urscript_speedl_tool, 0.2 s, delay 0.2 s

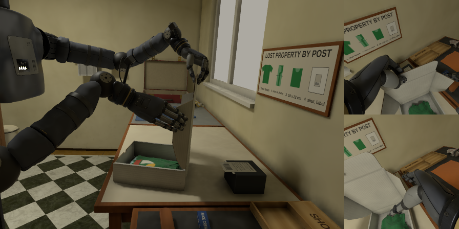R -3 171 690, 50 58 65, 79 0 -61, 96, tips 15 -12 123, 21 106 124, 4 106 125, -13 107 122, -28 102 103. L 95 61 839, -1 91 -42, -98 7 17, 0, tips 15 -39 124, 21 -52 125, 4 -52 124, -13 -51 122, -28 -51 110. Base. Camera 442, 1 23 97, 100 -5 0

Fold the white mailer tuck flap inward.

speedl(in_tool([0.000, 0.000, 0.000, 0.00, 0.00, 0.00]), a=5) # right
rq_move(0) # right
set_thumb([0.000, 0.000, 0.000]) # right
set_index([0.000, 0.000, 0.000]) # right
set_middle([0.000, 0.000, 0.000]) # right
set_ring([0.000, 0.000, 0.000]) # right
set_little([0.000, 0.000, 0.000]) # right
speedl(in_tool([0.000, 0.000, 0.000, 0.00, 0.00, 0.00]), a=5) # left
rq_move(255) # left
set_thumb([0.000, 0.000, 0.000]) # left
set_index([0.000, 0.000, 0.000]) # left
set_middle([0.000, 0.000, 0.000]) # left
set_ring([0.000, 0.000, 0.000]) # left
set_little([0.000, 0.000, 0.000]) # left
set_base([0.000, 0.000, 0.00])
